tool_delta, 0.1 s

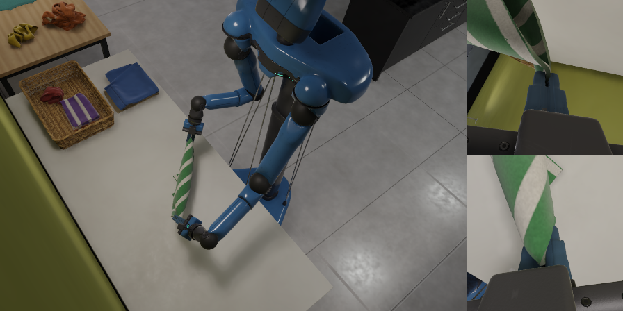R -94 1610 1132, -18 89 -43, -98 -12 16, 7. L -124 1605 721, -64 47 61, -52 32 -79, 3. Base. Camera 2554, 7 83 55, 100 -8 0

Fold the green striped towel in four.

R490473516502494500499 L531498492505507509498 B500500500
